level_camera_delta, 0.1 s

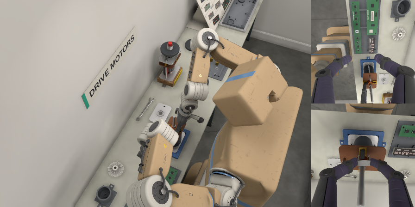R 70 1201 678, -12 99 6, -43 1 -90, 18, tips 0 -16 145, 0 19 146. L -47 1072 436, 0 100 0, -90 0 44, 46, tips 0 31 146, 0 -31 146. Base. Camera 1388, -3 83 56, 100 4 0

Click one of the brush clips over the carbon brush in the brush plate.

R501507501500501501485t500533480i500450464 L500500500500500500501i500500500
